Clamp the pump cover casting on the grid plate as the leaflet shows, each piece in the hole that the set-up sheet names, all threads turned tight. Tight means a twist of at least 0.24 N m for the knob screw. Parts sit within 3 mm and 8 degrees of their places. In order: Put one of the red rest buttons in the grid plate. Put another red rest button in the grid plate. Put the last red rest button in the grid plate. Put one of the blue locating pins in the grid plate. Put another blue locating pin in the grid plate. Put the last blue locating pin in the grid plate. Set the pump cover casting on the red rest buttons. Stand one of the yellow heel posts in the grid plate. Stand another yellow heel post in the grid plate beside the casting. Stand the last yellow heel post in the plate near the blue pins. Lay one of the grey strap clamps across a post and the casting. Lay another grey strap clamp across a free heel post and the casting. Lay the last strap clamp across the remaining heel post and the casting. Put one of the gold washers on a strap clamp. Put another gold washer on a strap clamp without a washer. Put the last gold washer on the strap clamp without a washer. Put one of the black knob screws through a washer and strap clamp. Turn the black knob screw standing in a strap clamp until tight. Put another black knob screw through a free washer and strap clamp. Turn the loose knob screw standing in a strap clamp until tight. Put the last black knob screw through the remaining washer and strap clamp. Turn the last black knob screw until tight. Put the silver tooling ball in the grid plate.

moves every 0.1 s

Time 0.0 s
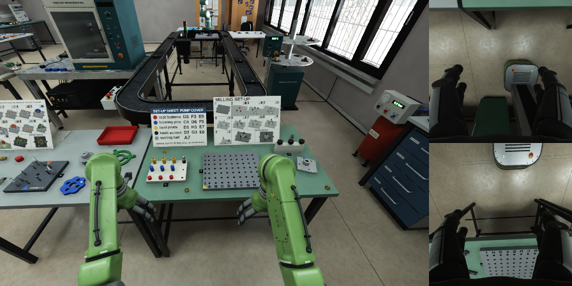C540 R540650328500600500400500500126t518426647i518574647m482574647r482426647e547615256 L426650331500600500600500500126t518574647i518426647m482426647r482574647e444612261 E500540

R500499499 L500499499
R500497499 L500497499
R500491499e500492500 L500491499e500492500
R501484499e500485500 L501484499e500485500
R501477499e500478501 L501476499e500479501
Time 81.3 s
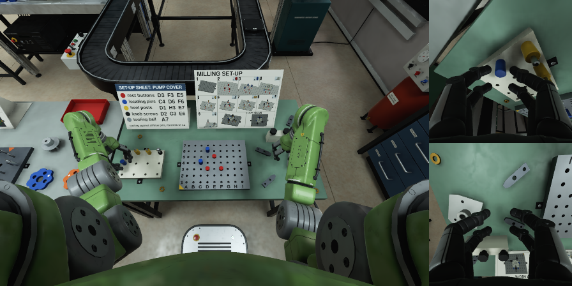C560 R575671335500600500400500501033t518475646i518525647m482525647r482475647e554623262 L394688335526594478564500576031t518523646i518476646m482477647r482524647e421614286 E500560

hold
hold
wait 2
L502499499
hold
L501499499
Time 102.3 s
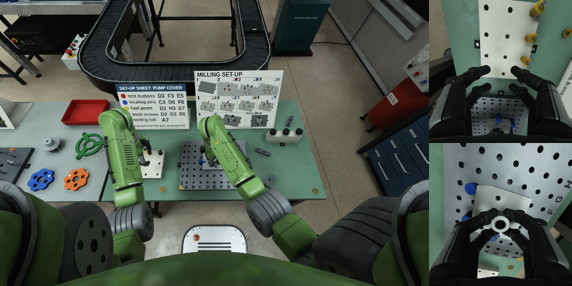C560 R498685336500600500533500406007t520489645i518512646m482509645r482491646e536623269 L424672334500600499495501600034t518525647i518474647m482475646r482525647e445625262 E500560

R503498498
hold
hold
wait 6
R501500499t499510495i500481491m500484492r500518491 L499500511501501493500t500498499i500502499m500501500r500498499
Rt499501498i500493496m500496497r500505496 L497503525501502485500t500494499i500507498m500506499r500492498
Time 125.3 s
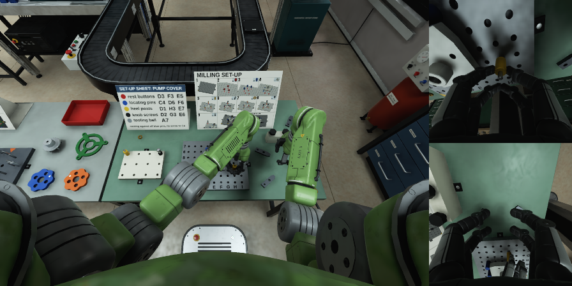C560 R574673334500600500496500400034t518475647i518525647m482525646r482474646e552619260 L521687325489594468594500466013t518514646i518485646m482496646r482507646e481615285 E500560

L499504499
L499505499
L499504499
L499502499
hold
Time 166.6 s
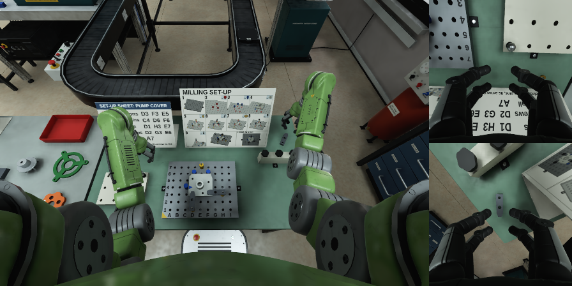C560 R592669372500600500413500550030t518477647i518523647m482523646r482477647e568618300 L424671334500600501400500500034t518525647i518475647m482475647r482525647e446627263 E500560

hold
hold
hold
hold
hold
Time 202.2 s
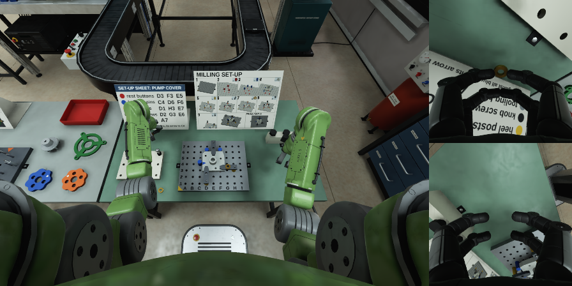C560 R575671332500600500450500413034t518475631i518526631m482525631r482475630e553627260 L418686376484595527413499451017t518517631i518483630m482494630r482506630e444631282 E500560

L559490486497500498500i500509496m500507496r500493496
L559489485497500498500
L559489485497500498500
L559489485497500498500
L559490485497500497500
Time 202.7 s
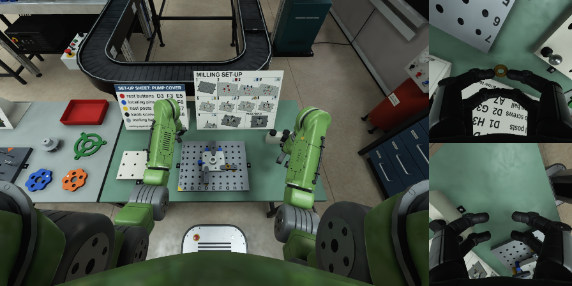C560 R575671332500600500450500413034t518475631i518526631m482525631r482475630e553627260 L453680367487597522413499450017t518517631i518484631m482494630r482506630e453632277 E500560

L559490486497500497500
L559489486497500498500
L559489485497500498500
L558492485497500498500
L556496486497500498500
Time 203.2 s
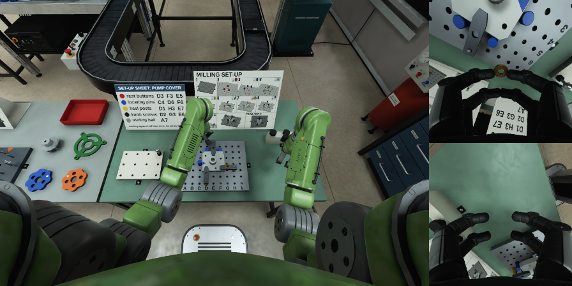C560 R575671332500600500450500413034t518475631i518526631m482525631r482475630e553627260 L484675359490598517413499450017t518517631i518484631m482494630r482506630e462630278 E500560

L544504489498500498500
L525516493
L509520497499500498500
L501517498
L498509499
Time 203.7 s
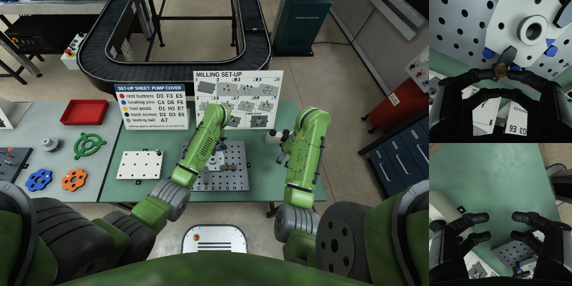C560 R575671332500600500450500413034t518475631i518526631m482525631r482475630e553627260 L497682356491599515413500450017t518517631i518484631m482494630r482506630e466630279 E500560

Lt500496498i500506498m500504498r500496498
L499500499t500497498i500504498m500502499r500498499
hold
hold
hold
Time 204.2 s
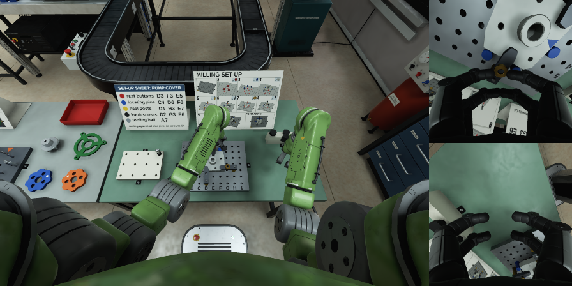C560 R575671332500600500450500413034t518475631i518526631m482525631r482475630e553627260 L496683356492599515413500450017t518516630i518483631m482494630r482506630e466631279 E500560

hold
hold
L498502497
L498504496
L498504497
L499503498
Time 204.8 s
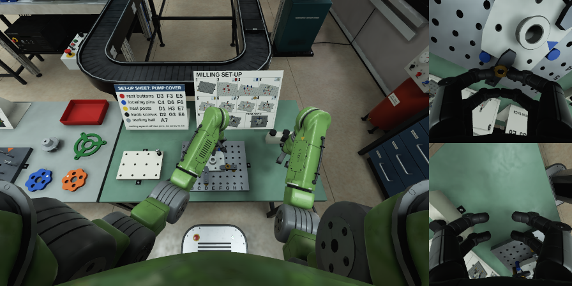C560 R575671332500600500450500413034t518475631i518526631m482525631r482475630e553627260 L496684355492599515413500450017t518516630i518483631m482494630r482506630e466631278 E500560

L499502499
hold
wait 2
Lt500499499i500502499m500501499r500499499
Lt500501500i500501500m500501500r500499500
Li500499500m500499500r500501500
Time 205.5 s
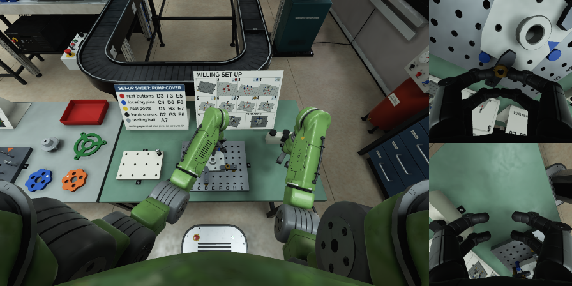C560 R575671332500600500450500413034t518475631i518526631m482525631r482475630e553627260 L496685355492599515413500450017t518517630i518483630m482493630r482507630e466631278 E500560

Lt500502500i500498500m500498500r500502500
Lt500503500i500496500m500496500r500504500
Lt500507500i500491500m500486500r500514500
Lt500507501i500491500m500485500r500515500
Lt500504500i500494500
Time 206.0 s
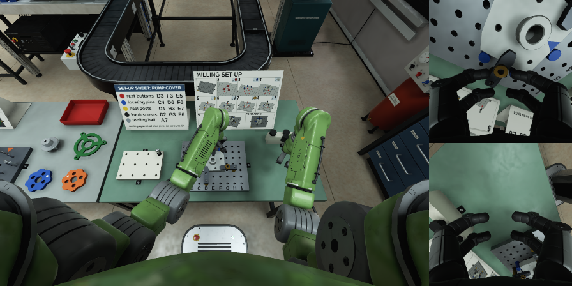C560 R575671332500600500450500413034t518475631i518526631m482525631r482475630e553627260 L496685355492599515413500450033t518524631i518475631m482481630r482520630e466631278 E500560

L500498499i500499500m500493500
L500496499i500502500
L499487499i500502500
L496479496500501500500
L483480487499503500500
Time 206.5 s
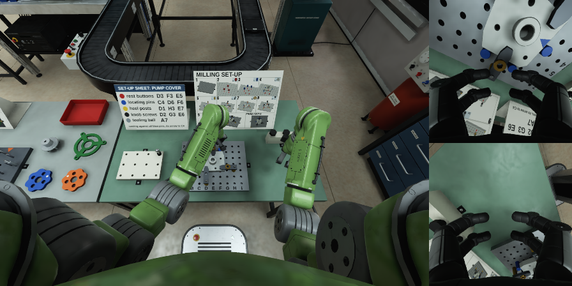C560 R575671332500600500450500413034t518475631i518526631m482525631r482475630e553627260 L496680355492599515413500451033t518524631i518476631m482476630r482523630e466631278 E500560

L469488476498505499500
L460499468497507499500
L456509465496507499500
L455514465496507499500
L455515465496508499500
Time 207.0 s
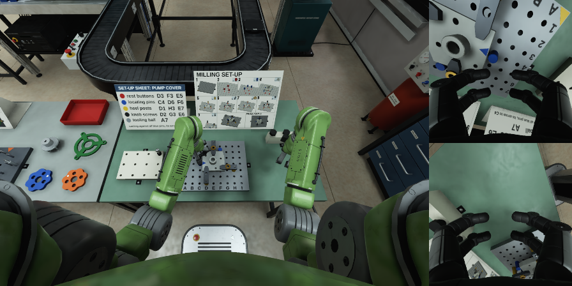C560 R575671332500600500450500413034t518475631i518526631m482525631r482475630e553627261 L474681338496599511407501463032t518524631i518476631m482476630r482523630e455635262 E500560

L455515465496508499500
L456515464496507500500
L456515464496507500500
L455515465496508500500
L456515465496507500500
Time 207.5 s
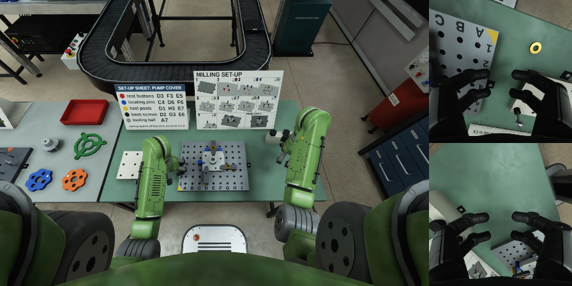C560 R575671332500600500450500413034t518475631i518526631m482525631r482475630e553627261 L450688320500600505403501476032t518524631i518476631m482476630r482523630e450636242 E500560

Re500501500 L459514467496507500500e505494476
Re500496500 L467511473497506500500e504496488
L477508481498504501500
L488505489
hold
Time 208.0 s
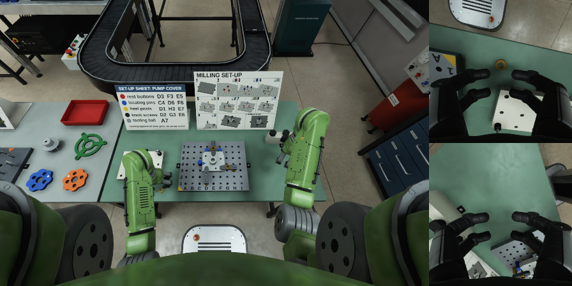C560 R575672332500600500450500413034t518475631i518526631m482525631r482475630e553627261 L438694310500600501401500483032t518524631i518476631m482476630r482523630e452636234 E500560

hold
L500499499499500500500
hold
hold
hold
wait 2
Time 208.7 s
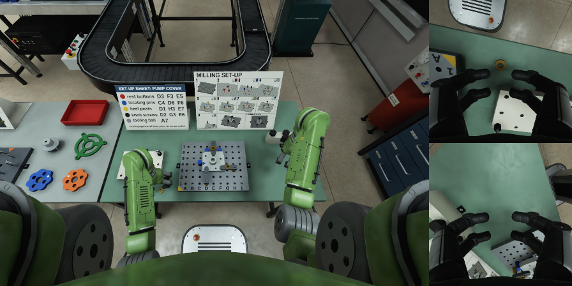C560 R575671332500600500450500413034t518475631i518526631m482525631r482475630e553627261 L438694310500600500401500483032t518524631i518476631m482476630r482523630e452636234 E500560

L500510500
L500520500
L500522499
L500517499
L500510498
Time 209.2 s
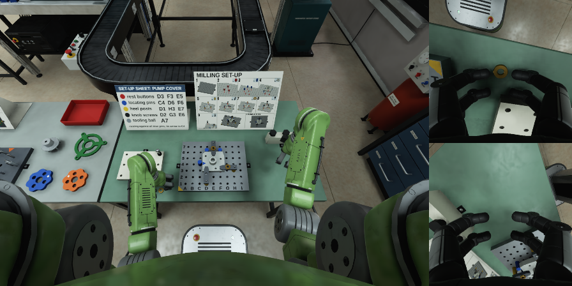C560 R575671332500600500450500413034t518475631i518526631m482525631r482475630e553627260 L438702310500600499401500483032t518524631i518476631m482476630r482523630e452637235 E500560

hold
hold
Lt500497500i500502500m500502500r500498500
Lt500495500i500505500m500504500r500496500
hold
Lt500496500i500505500m500504500r500496500
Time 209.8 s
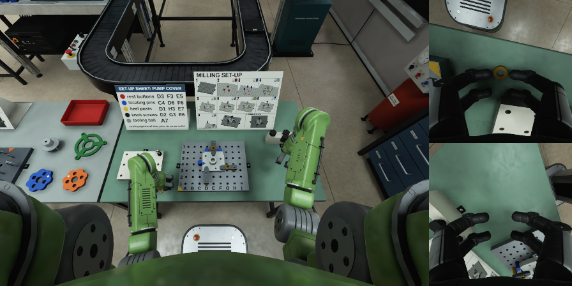C560 R575671332500600500450500413034t518475631i518526631m482525631r482475630e553627261 L438703310500600500401500483025t518520630i518480630m482479630r482520630e452638234 E500560

Li500505500m500504500r500496500
Lm500504500r500496500
Lt500498500i500500501m500504500r500496500
Lt500502500i500499500m500504500r500496500
Lm500504500r500496500
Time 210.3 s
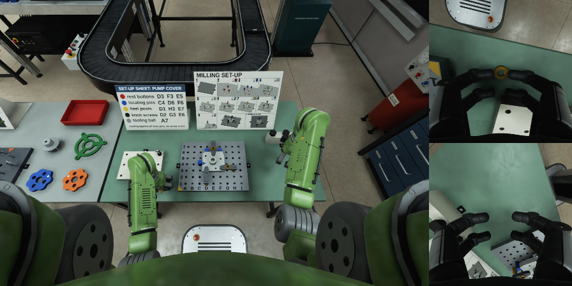C560 R575671332500600500450500413034t518475631i518526631m482525631r482475630e553627261 L438703310500600500401500483020t518518631i518482631m482484630r482515630e452638234 E500560

Lm500504501r500496501
Lm500504500r500496500
Lm500505500r500495500
Lm500505500r500495500
Lm500505500r500495500
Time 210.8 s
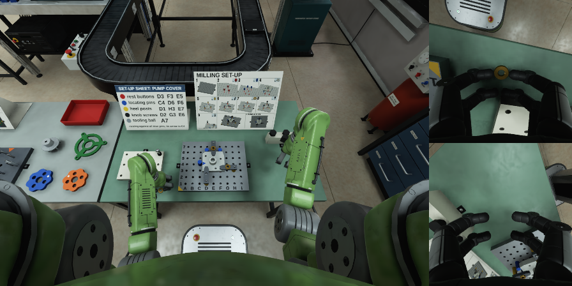C560 R575671332500600500450500413034t518475631i518526631m482525631r482475630e553627261 L438703310500600500401500483022t518520630i518482630m482490630r482509630e452638234 E500560

Lm500505500r500495500
Lt500497500i500501500m500501500r500499500
Lt500494499i500505498m500503498r500497498
Lt500492498i500509497m500507496r500493496
Li500507498m500506497r500494497
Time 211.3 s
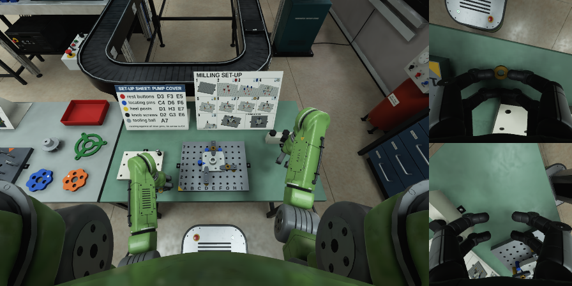C560 R575671332500600500450500413034t518475631i518526631m482525631r482475630e553627261 L438703310500600500401500483019t518518630i518483630m482493630r482506630e452638234 E500560

Lt500496499i500506498m500504498r500496498
Lm500504498
L500498499
L500494499
L501485500
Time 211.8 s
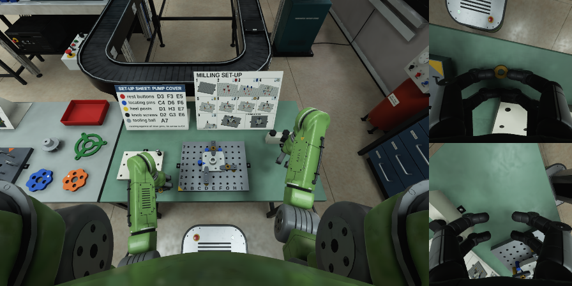C560 R575671332500600500450500413034t518475631i518526631m482525631r482475630e553627261 L438701310500600500401500483017t518517631i518484630m482494630r482506630e452637234 E500560

L504477501501501500500t500494497i500508497m500507497r500493497
L518472504502505501500
L534470508503509501500t501493497i500510496m500509496r500491496
L545473510504512500500
L551478512505514499500
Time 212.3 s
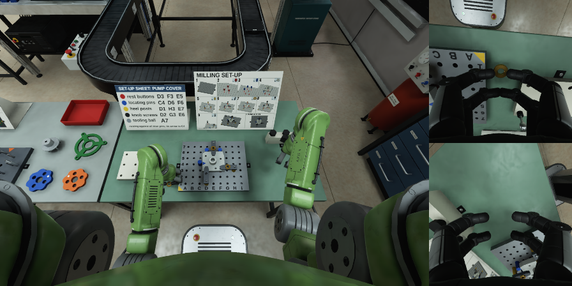C560 R575671332500600500450500413034t518475631i518526631m482525631r482475630e553627261 L453687314499600505400499497017t519516631i518484631m482494631r482505631e449635234 E500560

L553481513505515499500
L553481513505515499500
L552481513505515498500
L552482513505515498500
L551488512504514498500
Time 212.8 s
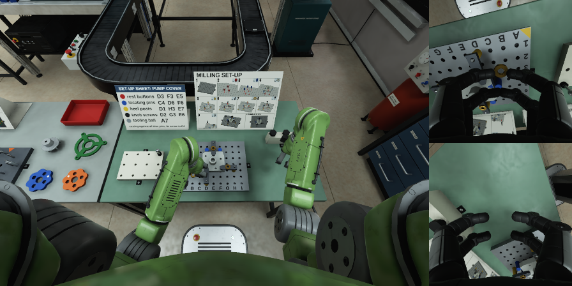C560 R575671332500600500450500413034t518475631i518526631m482525631r482475630e553627261 L481677321502599514403499524017t519516631i518484631m482494631r482505631e448635243 E500560

L546495511504513498500
L530507507503509498500
L513516503
L503517500
L500512499
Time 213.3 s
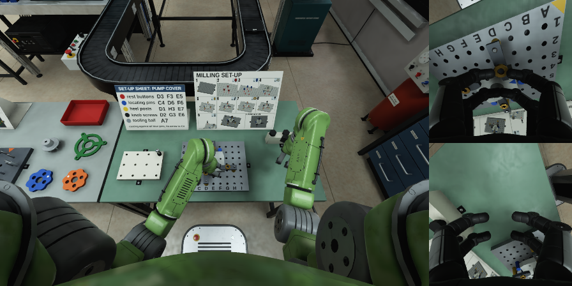C560 R575672332500600500450500413034t518475631i518526631m482525631r482475630e553627260 L492682324505598517406499534017t519516631i518484631m482494631r482505631e451637248 E500560

L499506499
hold
hold
hold
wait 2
Lt499493496i501510495m500509495r500491495
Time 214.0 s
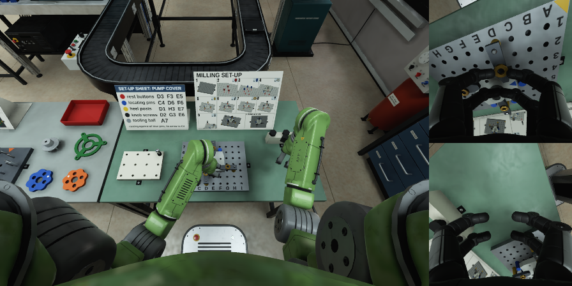C560 R575671332500600500450500413034t518475631i518526631m482525631r482475630e553627260 L492683324506598517406500534017t519516631i518484631m482494631r482505631e450637248 E500560

Li501510495
Li501510495
Li501510495
Li501510495
L500502499i501510495
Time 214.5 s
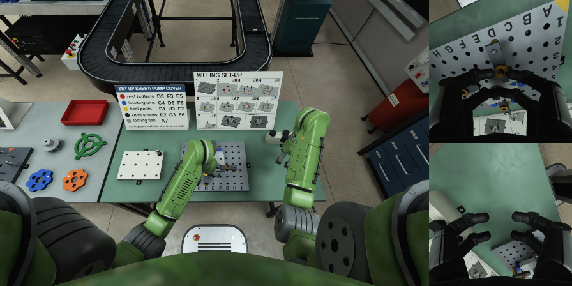C560 R575672332500600500450500413034t518475631i518526631m482525631r482475630e553627260 L492683324506598517406500534017t518516631i518484631m482494631r482505631e450637248 E500560

L500504500i501510495
L500504500i501510495
L500504499i501510495
Li501510495
L499501499i501510495
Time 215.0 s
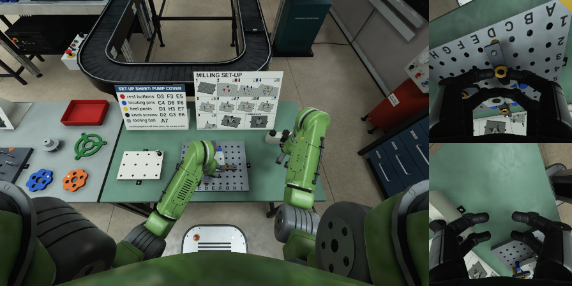C560 R575672332500600500450500413034t518475631i518526631m482525631r482475630e553627260 L492685324506598517406500534017t518516631i518483631m482494631r482505631e450638248 E500560

Li501510495
Li501510495
Li501510495
Rt500494506i500505506m500506506r500494506 Li501510495
Rt500481513i500520514m500521514r500479514 Li501510495
Rt500467516i500537516m500538516r500462516 Li501510495
Rt500461510i500541510m500541510r500459510 Li501510495
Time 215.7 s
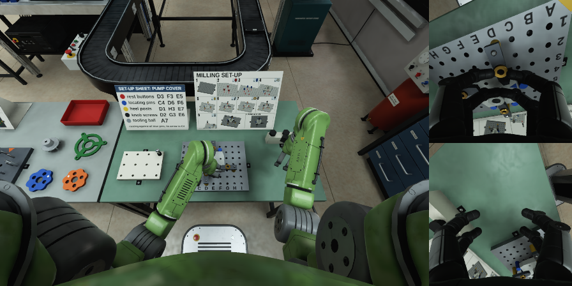C560 R575672332500600500450500413086t518450646i518552647m482553647r482447646e553627261 L492685324506598517406500534017t518516631i518483631m482494631r482505631e450638248 E500560

Li501510495
Rt500483499i500514499m500514499r500486499 Li501510495
Lm500508494r500492494
hold
R499499500t500504500i500498500m500498500r500503500 Lt500495497i500508496m500505496r500495496
R499499503500498500500t500511500i500492500m500492500r500509500 Lt500498499i500503499m500501499r500499499
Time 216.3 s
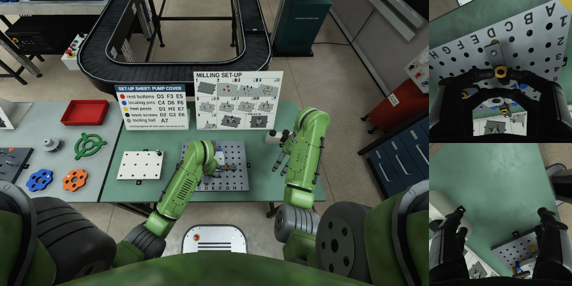C560 R575671332500600500450500413126t518427647i518573647m482573647r482427647e553627261 L492685324506598517406500534017t518516631i518483631m482494630r482505630e450638248 E500560

R499499507500497500500t500512500i500489500m500488500r500512500 Lt500501500i500499500m500498501r500502501
R499499509500497500500t500510499i500490499m500489499r500511499 Lt500502500m500497501r500503501
R498498509500496500500t500506499i500490499m500489499r500511499 Lt500503500i500497500m500496500r500504500
R498498509500496500500t500505500i500490500m500489500r500512500 Lt500503500i500497500
R499498511500495500500t500504500i500489500m500488500r500513500 L500499499t500505500i500494500m500493500r500507500
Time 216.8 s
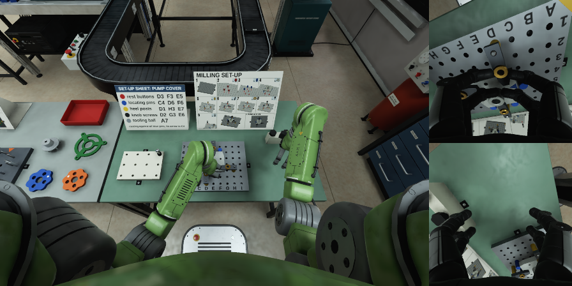C560 R575671337500600500456500410099t518442646i518557647m482556646r482445646e554626265 L492686324506598517406500534022t518519631i518481631m482490631r482509631e450638248 E500560

R499498514501494500500t500505500i500488500m500487500r500513500 Lt500509500i500490500m500485500r500516500
R498497517501493500500t500507500i500489500m500488500r500513500 Lt500507501m500485500r500515500
R498497518500493500500t500508500i500489500m500488500r500513500 L500498499t500503500i500496500m500489500
R498497519500493500500t500509500i500488500m500488500r500512500 L499496499i500501500m500495500
R498498519501492500500t500509500i500488500m500488500r500512500 L499487499i500503499m500499500r500501500
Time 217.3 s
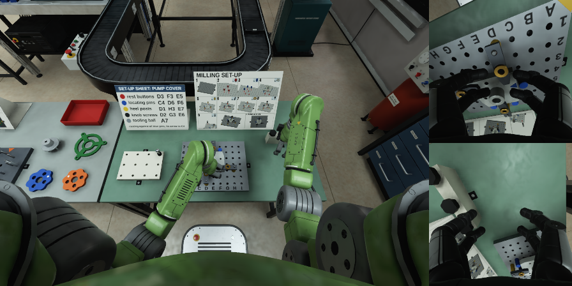C560 R574670347500600499467499406072t518453647i518541647m482538647r482464646e555624274 L492685324506598517406500534037t518526631i518473631m482475631r482525631e450638248 E500560

R498497519501492500500t500509500i500488500m500488500r500511500 L495477500
R498497519501493500500t500509500i500488500m500494500r500505500 L478474502498500500500
R498497519501493500500t500512500i500495500m500495500r500505500 L460477504497500501500t501499500
R498497519501492500500t500512500i500495500m500496500 L448486506496500502500
R497497519500492500500t500502500m500498500r500502500 L441493508496500502500
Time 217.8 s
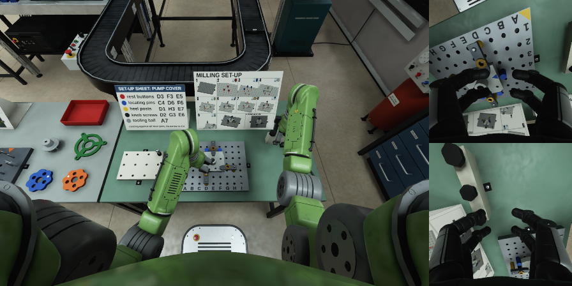C560 R573670356500600500480500402045t518467647i518528647m482528647r482473646e557620283 L481674325506599514406500534034t518525631i518475630m482474631r482525631e450635248 E500560

R498500518500493500500t500503499i500491498m500491498r500508498 L439497508495500502500
R499504516501494500500t500503500i500499500m500499500r500501500 L439498507495500502500
R499506515501494500500t500503500i500497499m500498500r500501500 L440498507496500503500
R499506514501494500500t500506499i500495499m500495499r500505499 L439498507496500503500
R498506512501494500500t500503500i500502500m500502500r500498501 L440498507496500503500
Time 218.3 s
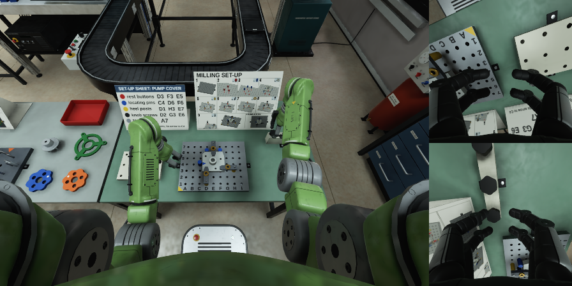C560 R573671366500600499492499400034t518472647i518523646m482523646r482477646e558618292 L449673330503600506406501535034t519525631i518475630m482474631r482525631e449631253 E500560

R498506510501496500500 L442498507496500503500
R499506506501498500500 L453498505496500502500
R500507501m500502501 L466498503
R500508499 L481498501499500502500
R500508499500499500500r500499500
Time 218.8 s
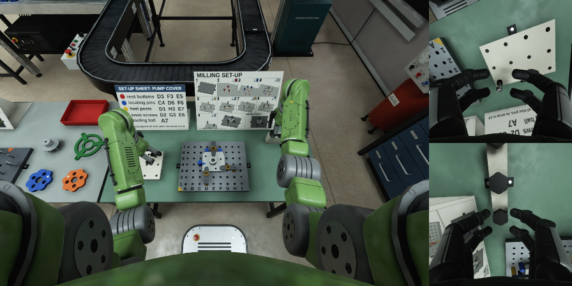C560 R573676370500600500497500400033t518475646i518525646m482525647r482476647e558618294 L425672333501600500406501535034t519525631i518475630m482474631r482525631e446628260 E500560

R501506499
R501506499
R500505499
R499505499
R499504499
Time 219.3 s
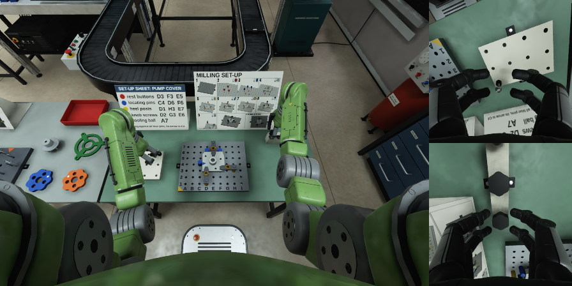C560 R573680370499600500498500400033t518475646i518525646m482525647r482475647e558619294 L425672333500600500406500535034t519525631i518475630m482474631r482525631e445628261 E500560

R500503499 L500500499
R500502499
hold
hold
hold
Rt500505500i500496500m500495500r500505500
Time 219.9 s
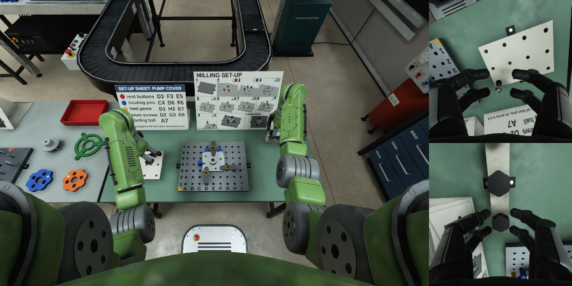C560 R573681370500600500498500400033t518475646i518525646m482525647r482475647e558619294 L425672333500600500406500535034t519525631i518475630m482474631r482525631e445628261 E500560

hold
Rt500505500m500495500r500505500
Rt500505500i500496500m500495500r500506500
Rt500505500i500496500m500495500r500505500
Rt500505500i500496500m500495500r500505500
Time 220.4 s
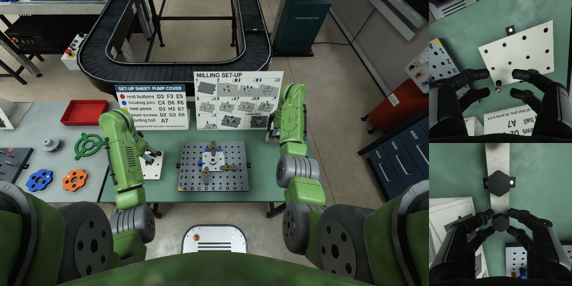C560 R573681370500600500498500400020t518483646i518519646m482518647r482482647e558619294 L425672333500600500406500535034t519525631i518475630m482474631r482525631e445628261 E500560

Rt500505500i500496500m500494500r500506500
Rt500505500i500496500m500495500r500506500
Rt501500500i500496501m500499500r500506500
Rt500499500i500496500r500501499
Rt500503499i500497499m500494498r500505498
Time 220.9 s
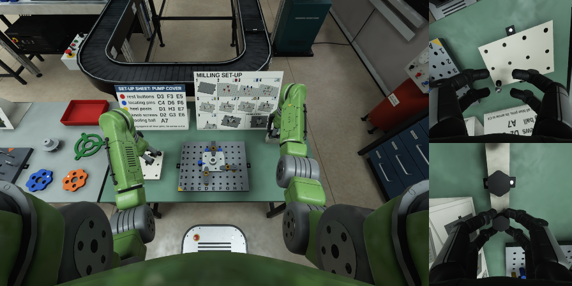C560 R573681370500600500498500400013t519486647i518515647m482515647r482487648e558619294 L425672333500600500406500535034t519525631i518475630m482474631r482525631e446628261 E500560

Rt500509497i500490496m500486495r500513495
Rt500514494i500483492m500479491r500520491
Rt500514494i500481491m500478490r500522490
R500492499m500479490
R500481499t499510496i500485493m500485493r500516493
